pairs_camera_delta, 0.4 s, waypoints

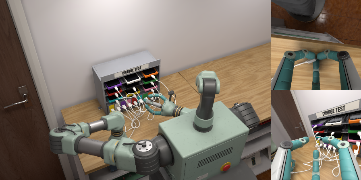R 65 57 1534, -86 -30 41, 39 13 91, 43, tips 0 -30 147, 25 15 147, -26 15 147. L -81 319 1548, 4 75 66, -46 60 -66, 8, tips 0 12 131, 10 -4 132, -11 -6 131. Base. Camera 1253, -3 -75 -66

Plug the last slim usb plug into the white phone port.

R: position x=-2 y=+3 z=-1 rotation rx=-5.0 ry=-1.7 rz=+2.2 grip=+1 index index_x=+0 index_y=+0 index_z=+0 middle middle_x=+0 middle_y=+0 middle_z=+0 | L: position x=+3 y=-36 z=-22 rotation rx=+0.0 ry=+0.1 rz=+0.4 grip=-8 thumb thumb_x=+0 thumb_y=-1 thumb_z=-1 index index_x=-7 index_y=+2 index_z=-4 middle middle_x=+7 middle_y=+2 middle_z=-4 | base forward=+0 left=+0 turn_left=+0.0
